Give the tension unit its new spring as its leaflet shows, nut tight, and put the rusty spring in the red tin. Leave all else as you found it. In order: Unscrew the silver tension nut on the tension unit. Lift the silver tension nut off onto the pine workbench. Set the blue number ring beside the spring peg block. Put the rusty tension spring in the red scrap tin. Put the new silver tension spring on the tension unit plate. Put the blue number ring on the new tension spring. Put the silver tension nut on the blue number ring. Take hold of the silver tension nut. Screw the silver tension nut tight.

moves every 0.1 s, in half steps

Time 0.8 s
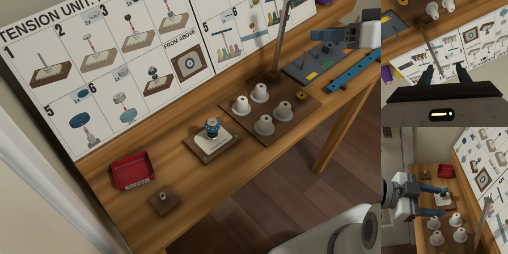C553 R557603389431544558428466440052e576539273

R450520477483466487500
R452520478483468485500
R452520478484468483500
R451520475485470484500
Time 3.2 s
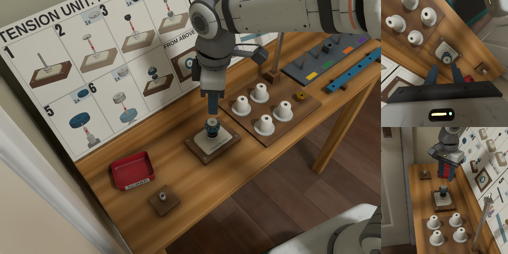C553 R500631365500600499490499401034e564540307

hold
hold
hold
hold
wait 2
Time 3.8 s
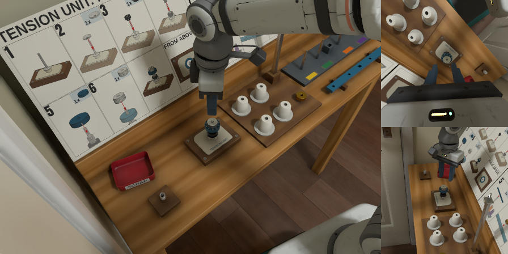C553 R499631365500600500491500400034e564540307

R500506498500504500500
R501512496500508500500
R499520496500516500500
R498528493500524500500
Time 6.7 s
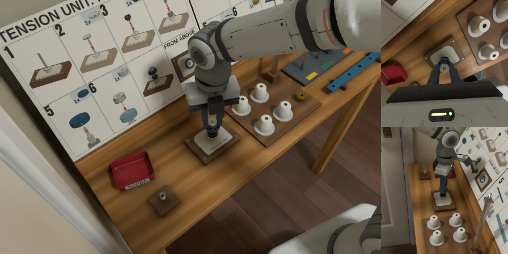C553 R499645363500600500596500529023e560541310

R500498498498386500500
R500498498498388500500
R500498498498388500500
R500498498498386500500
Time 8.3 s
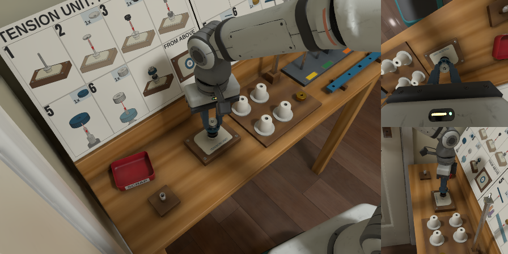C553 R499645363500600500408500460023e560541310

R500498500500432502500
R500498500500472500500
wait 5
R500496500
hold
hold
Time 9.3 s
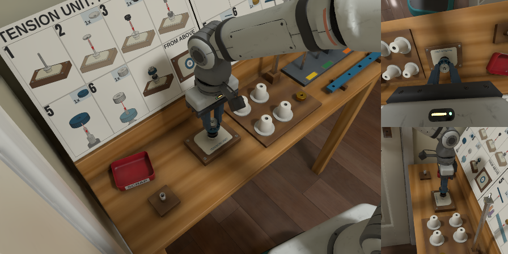C553 R499645363500600500419500441023e560541310

R500496500500512500510
R500496500500530500508
R500496500500564500500
R500500498500594500500
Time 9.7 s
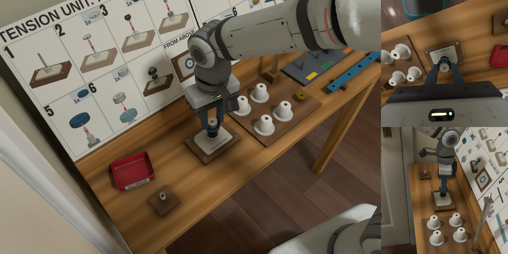C553 R499644363500600500408500462031e560541309

R500500500500610500500
R500500500500612500500
R500500500500612498500
R500500498500614498500
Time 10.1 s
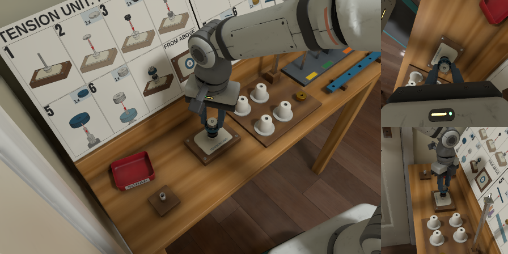C553 R499645363500600500408500539031e560541309

R500500500500614500500
R502500500500614500500
R502500500500614500500
R500500500500614498500
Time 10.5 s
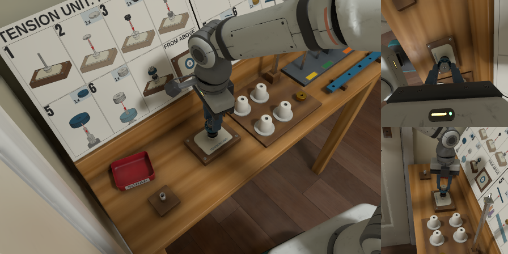C553 R499645363500600500466500594031e560541309

R500500500500614498500
R498500500500612500500
R500500498500612500500
R500498500500614500500
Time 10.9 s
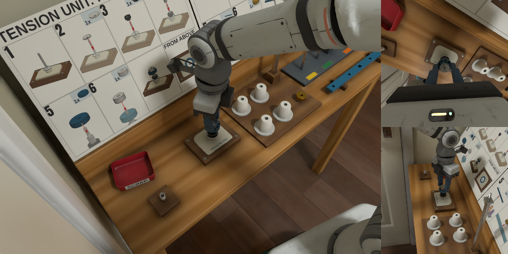C553 R499645363500600500545500589031e560541310

R500500500500614500500
R500500500500614500500
R500500500500614498500
R500498500500614498500
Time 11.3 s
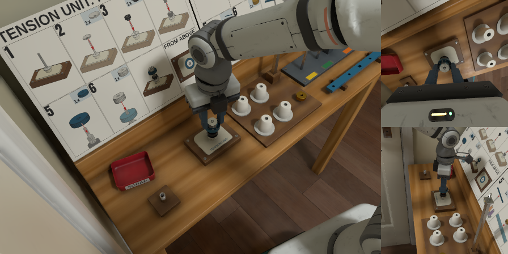C553 R499645363500600500596500528031e560541310

R500500500500612500500
R500500500502612500500
R500500500500614500500
R500498500500614500500
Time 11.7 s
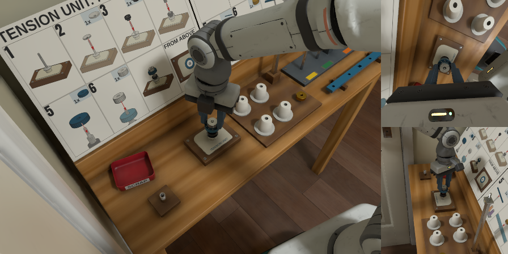C553 R499645363500600500586500449031e560541310

R502498500500614500500
R500500500500614498500
R500500500500614498500
R500500500500612500500
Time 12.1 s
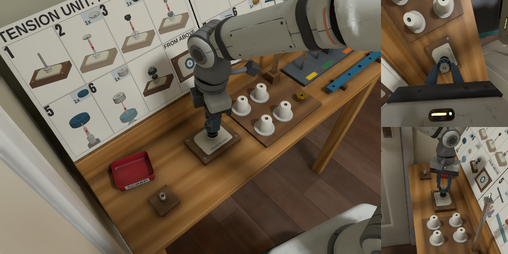C553 R499645363500600500521500402031e560541310

R500498498502612500500
R500500498502606499500
R500500500500568498500
R500500500500528500500
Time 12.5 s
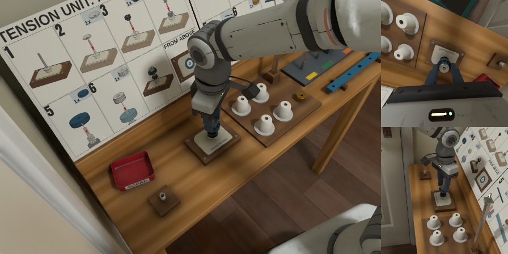C553 R499645363500600500454500411031e560541309

hold
hold
hold
hold
hold
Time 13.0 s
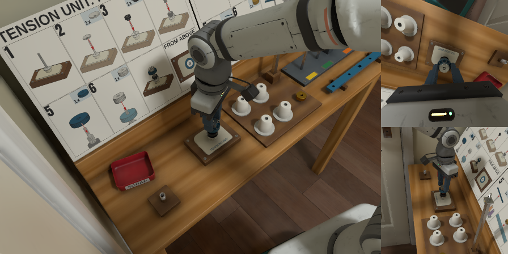C553 R499645363500600500452500412031e560541309

R500500500500488500488
R500500500500470500500
R500500500500438500500
R500500500498406500500
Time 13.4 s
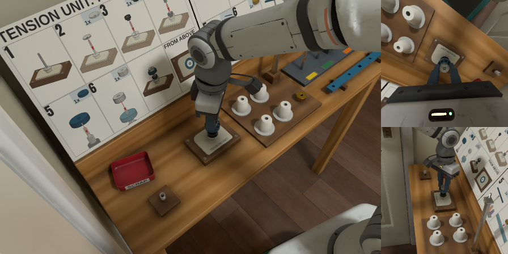C553 R499645363500600500482500402024e560541309

R500500500498390501500
R500500500498386501494
R498498500500386502500
R500498500500386500500
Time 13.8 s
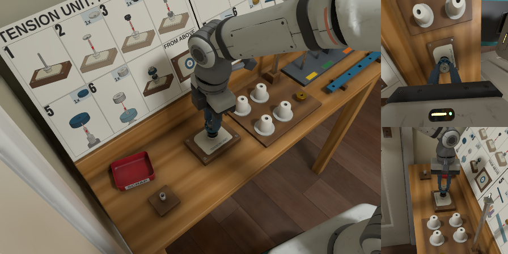C553 R499645363500600500559500419024e560541309

R500498498500386500500
R500498498500386500500
R500498498500386500500
R500498498498386500500
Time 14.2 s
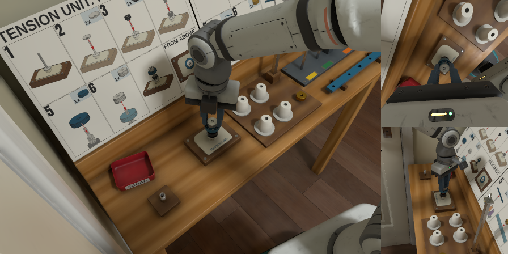C553 R499645363500600500599500488023e560541309

R500498498498386500500
R500498498498386500500
R500498498498386501500
R500498498498386501500
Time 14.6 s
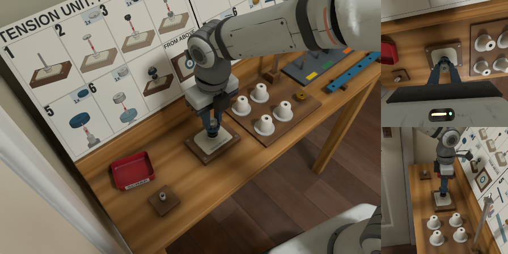C553 R499644363500600500576500565024e560541309

R500498498500386500500
R500498498500386500500
R500498498500386500500
R500498498500386500500
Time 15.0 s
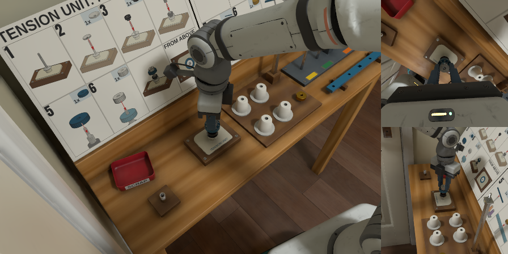C553 R499644363500600500505500600023e560541309

R500498498498386500500
R502498499498388500500
R502498500498388501500
R502498500500386502500
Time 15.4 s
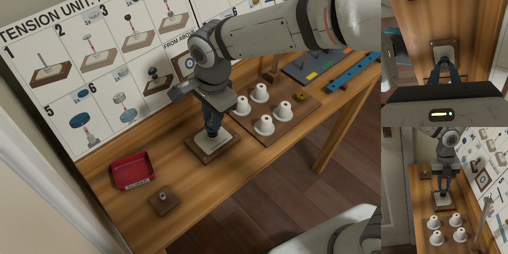C553 R499644363500600500438500579024e560541309

R500498500500386500500
R500498500500386500500
R500498500500386500500
R500498500500386500500
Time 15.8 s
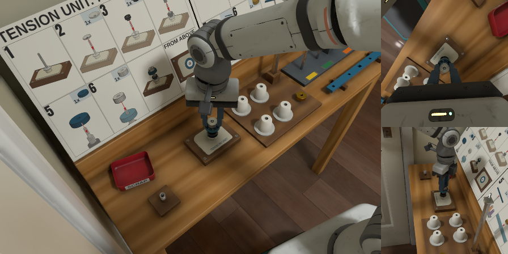C553 R499644363500600500400500498023e560541309

R500498500500386502500
R500498500500394502500
R500498500500432500500
R500498500500474500500
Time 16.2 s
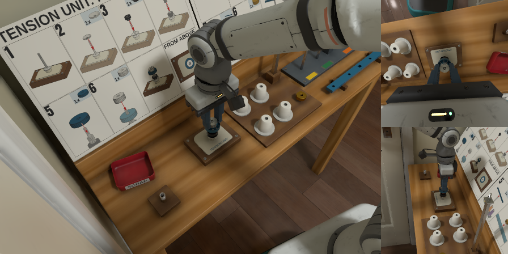C553 R499644363500600500419500442023e560541309

hold
hold
R500498500500510500510
R500500500500528500507
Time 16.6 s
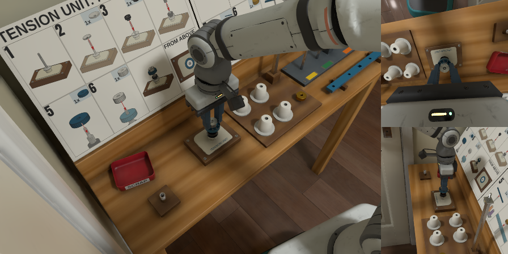C553 R499644363500600500416500445025e560541309

R500500500500564500500
R500500500500594500500
R500500500500610500500
R500500500500614500500
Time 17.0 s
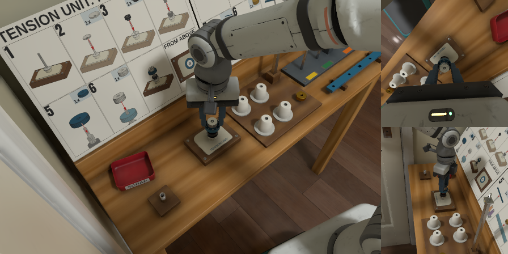C553 R499644363500600500400500509030e560541309

R500500500500614498500
R500500500500612498500
R500500500500612498500
R500500498500614500500
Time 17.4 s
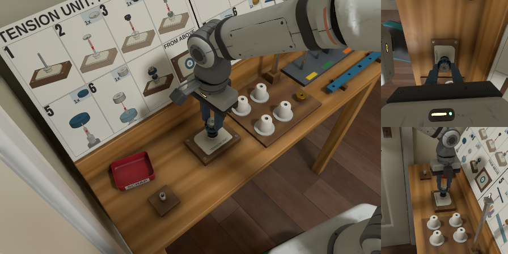C553 R499644363500600500438500579030e560541310

R500500500500614500500
R500500500500614500500
R500500500500614498500
R500498500500614498500
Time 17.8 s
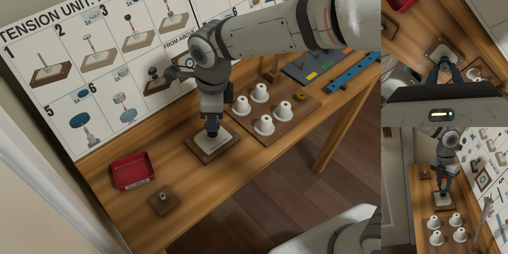C553 R499644363500600500516500599030e560541310

R500498500500614498500
R500500500500614500500
R500500500502612500500
R500500500502612500500
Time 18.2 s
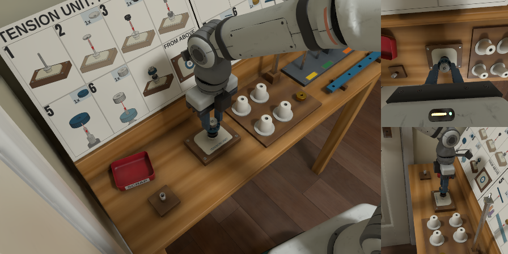C553 R499644363500600500583500556030e560541309

R500500498500614500500
R500500500500614500500
R502500500500614500500
R500500500500614500500
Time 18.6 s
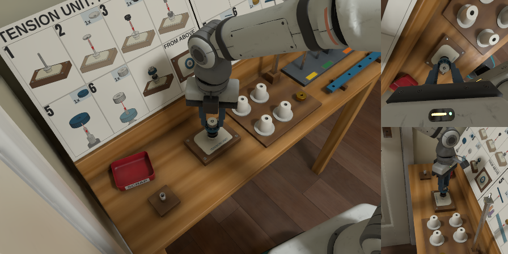C553 R499645363500600500598500478030e560541309

R500500500500614500500
R500500500500614498500
R500500500500614498500
R500500500500612500500
